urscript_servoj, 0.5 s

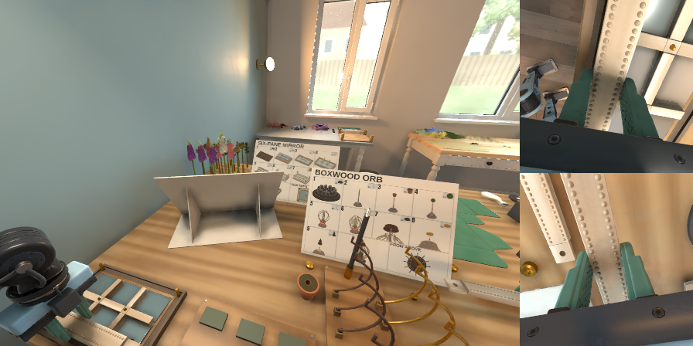R joints 130 106 -100 95 87 -89 109, 304 -670 86, 0 0 -100, -86 51 0, 29. L joints 113 56 -87 103 -95 88 107, 513 307 65, 0 1 -100, 86 -50 -1, 29. Torso joints 353. Base. Head -14 26. Camera 221 -22 518, 87 -22 -44, -24 -97 0
servoj([2.2691, 1.8585, -1.7448, 1.6534, 1.5233, -1.5549, 1.9008]) # right
rq_move(188) # right
servoj([1.9738, 0.9726, -1.5229, 1.7993, -1.6642, 1.5361, 1.8688]) # left
rq_move(188) # left
set_torso([0.353])
set_base([0.000, 0.000, 0.0000])
set_head([-0.2458, 0.4520])

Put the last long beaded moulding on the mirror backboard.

rq_move(255) # right
servoj([1.9382, 0.9952, -1.5319, 1.8211, -1.6906, 1.5035, 1.8703]) # left
rq_move(254) # left
